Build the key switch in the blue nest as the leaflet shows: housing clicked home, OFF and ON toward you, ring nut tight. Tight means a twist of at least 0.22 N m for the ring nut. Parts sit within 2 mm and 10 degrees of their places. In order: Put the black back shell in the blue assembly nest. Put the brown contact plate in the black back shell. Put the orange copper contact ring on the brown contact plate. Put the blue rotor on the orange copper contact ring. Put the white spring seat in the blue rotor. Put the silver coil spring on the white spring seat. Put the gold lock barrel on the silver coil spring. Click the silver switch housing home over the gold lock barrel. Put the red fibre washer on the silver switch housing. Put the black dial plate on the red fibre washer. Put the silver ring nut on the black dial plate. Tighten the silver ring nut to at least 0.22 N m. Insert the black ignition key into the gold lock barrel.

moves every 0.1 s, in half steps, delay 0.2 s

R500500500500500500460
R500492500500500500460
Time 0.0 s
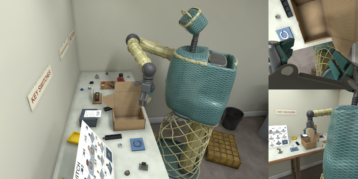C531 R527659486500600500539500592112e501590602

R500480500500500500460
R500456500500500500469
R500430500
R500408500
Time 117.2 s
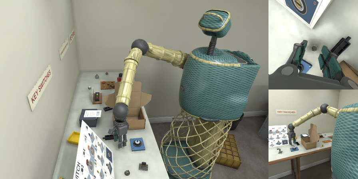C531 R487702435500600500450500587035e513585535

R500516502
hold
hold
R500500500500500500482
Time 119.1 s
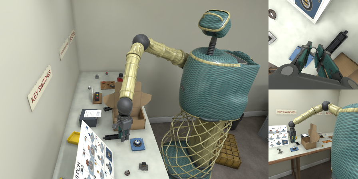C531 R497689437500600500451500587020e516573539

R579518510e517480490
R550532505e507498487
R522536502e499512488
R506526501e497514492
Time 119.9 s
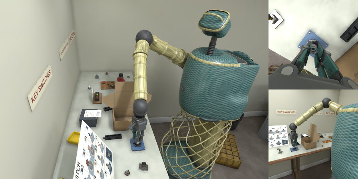C531 R514695439500600500451500587020e520569537

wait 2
R498498500
R498504498
R500510500
R500514500
R500512500
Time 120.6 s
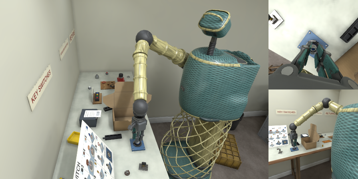C531 R514696438500600500450500587020e520569536

R500512500
R500510500
R500508500
R500506500
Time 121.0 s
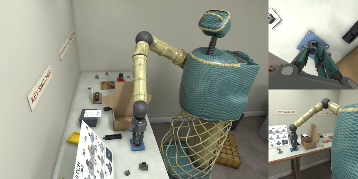C531 R514699438500600500451500587020e520571535

R500504500
hold
hold
R500502500500500500510
R500502500500500500509
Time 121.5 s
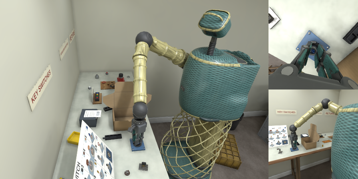C531 R514700438500600500451500587020e520571535

hold
hold
hold
hold
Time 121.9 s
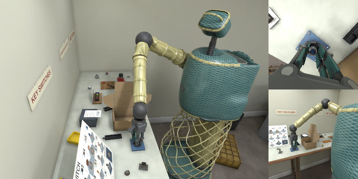C531 R514700438500600500451500587029e520571535

R500486500
R502468500500500500527
R502440500e504472520
R500416500e507462529
R500392500e515448536
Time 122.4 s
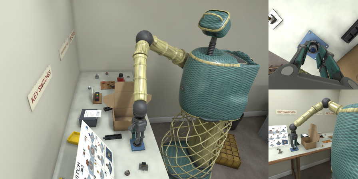C531 R514693438500600500450500587053e520568537

R500376500e518442538
R502368500e520444538
R500368500e523448536
R500370500e525450533
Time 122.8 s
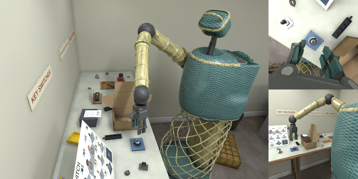C531 R514668438500600500450500587056e524556545

R500370504e525452533
R501370514e524452538
R501374528e524452548
R501392552e520452564
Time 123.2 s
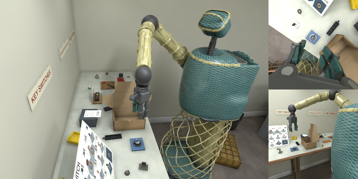C531 R514639440500600500450500587056e530545553

R505414575e514456582
R504444601e510462601
R505472621e507470615
R504490631e506478623
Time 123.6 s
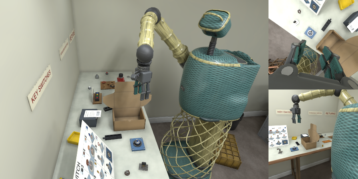C531 R515620455500600499450500587056e533535570

R505498633e508484625
R505502633e510490626
R505502633e514496626
R505502635e520502628
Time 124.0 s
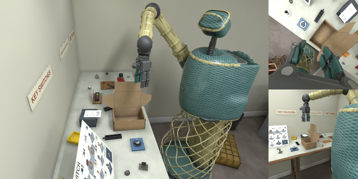C531 R516619479500600499450501587056e535531591

R505504635e524510629
R505508633e526516627
R506518627e527522621
R505544611e518530602
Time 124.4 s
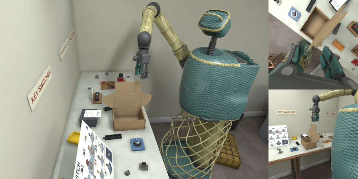C531 R517619508500600499450501587056e539532619

R505572593e505536579
R502602566e487536547
R500620542e472536517
R500630520e459536490
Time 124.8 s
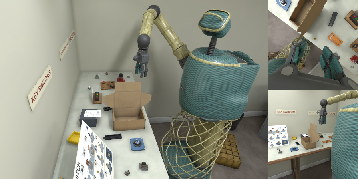C531 R519633532500600499450501587056e542540644

R501630506e452534473
R502632500e447534461
R502630500e444536456
R500626500e444540454
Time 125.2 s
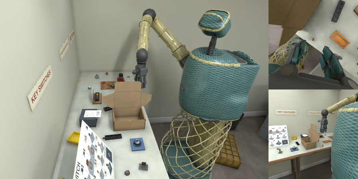C531 R519662534501600500450500587056e532548639

R500620498e446542453
R502602498e454540457
R502580500e465532467
R502554500e476522478
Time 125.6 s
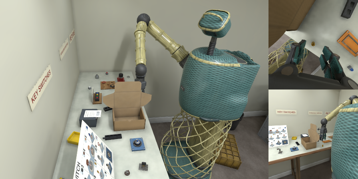C531 R519687534501600500450500587056e520556629

R500532500e485514487
R500512500e495506493
hold
hold
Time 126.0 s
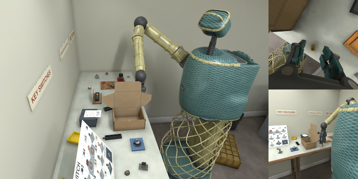C531 R519695535500600500451500587056e517560626

hold
hold
R502510500500500500472
R504518504
R504528504
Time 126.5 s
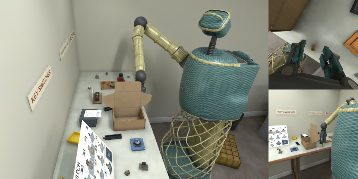C531 R519695535500600500450500587056e516560626

R504532504
R502528502e487516491
R502520500e490514495
Re494508497
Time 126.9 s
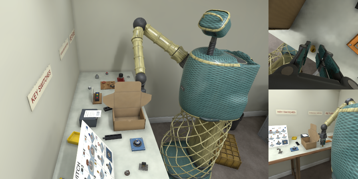C531 R520701535500600500450500587028e515562624

R500502500
hold
R500500500500500500480
hold
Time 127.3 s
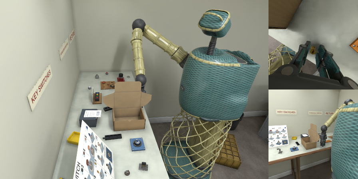C531 R520703536500600500451500587028e513564623

hold
hold
hold
hold
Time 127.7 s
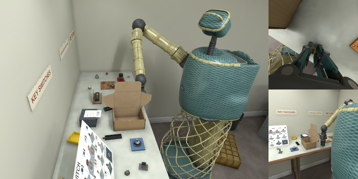C531 R520703536500600500451500587014e513564623

R500488498
R500472498500498500500
R502446500500494500500e526472525
R502422500500490500500e537466538
R500396500500484500500e546460549
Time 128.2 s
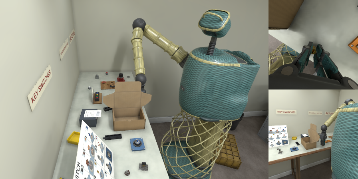C531 R520701535500600500450500587014e515562624

R500382500500480500500e551458553
R502374498502478500500e553460553
R504372496502476500500e552466547
R511372489500476498500e547468537
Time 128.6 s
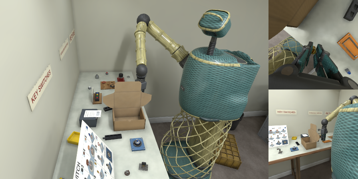C531 R520680536500600499441500581014e524554634

R520378482500476498500e540468522
R535398469502476498500e530468501
R551422455500476498500e518468478
R564452438500476500500e505468452
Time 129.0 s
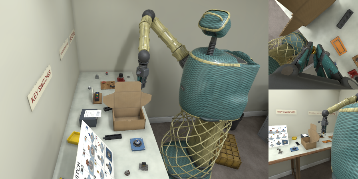C531 R523650533500600500426500567014e536545642

R573478427500476500500e491470427
R571494408500476498500e479476402
R557500389500474498500e473482383
R530504376500472498500e466496374
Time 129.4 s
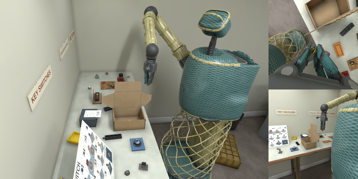C531 R537641520499600500415499553014e535538627

R502502372498472498500e461510378
R476502373498472500500e456522387
R457502377498472500500e458532394
R447502380498472500500e461538400
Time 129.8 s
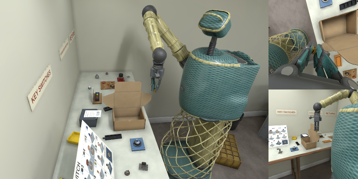C531 R541641494500600501406500535014e528539601

R443502382498472500500e467542404
R441502384498472502500e471544405
R441506384498472502500e475548405
R442518388498474502500e477552405
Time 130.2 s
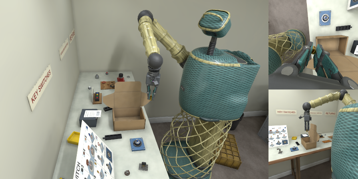C531 R530641469501600501401501515014e521547579

R448538397498476502500e479558408
R456566415498476502500e478564420
R466592434498476502500e476570433
R478612458498476502500e475572449
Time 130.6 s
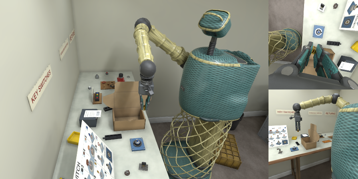C531 R519645449501600501400501498014e517556564

R488624477498476502500e474572461
R495624489498478502500e475568471
R498616498498482500500e478562478
R500598500500486500500e484552482
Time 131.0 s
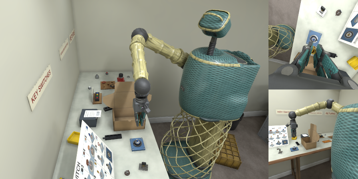C531 R514670439500600500402500478014e510575551

R500578500500488502500e489542485
R500552500
R500530500
R502512500
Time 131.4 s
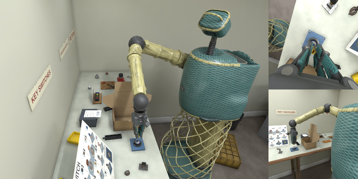C531 R514690438500600500405500469014e508584547

hold
hold
hold
hold
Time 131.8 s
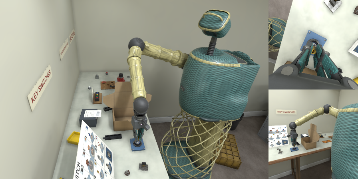C531 R514692438500600500405500469014e508585547

R500500498
R502502496
R502506496
R500508498
R500508500
R500508500
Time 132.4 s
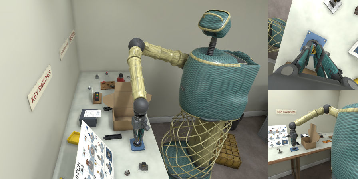C531 R514693438500600500405500469014e508585546

R500508500
R500508500
hold
hold
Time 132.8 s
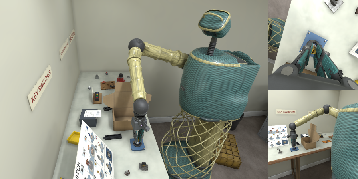C531 R514694438500600500405500469014e508586546

R500504500
R500502500
R502502502
R504504502
hold
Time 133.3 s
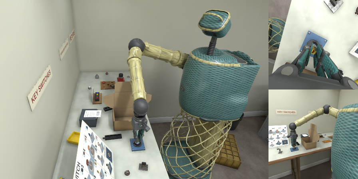C531 R514694438500600500405500469014e508585546

R500504504
R496504504
R496504502
R496504498
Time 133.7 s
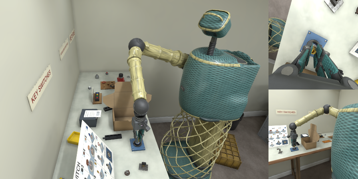C531 R514694438500600500405500469014e508585546

R498504496
R500504496
R502502496e496510498
R504502498e496510500
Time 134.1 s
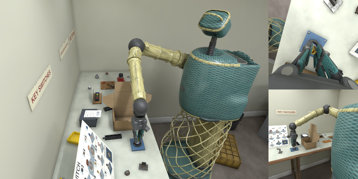C531 R514694438500600500405500469014e508585546

R504504500e500502500
R504504502e500500502
R504502504e498502502
R500504502e498502502
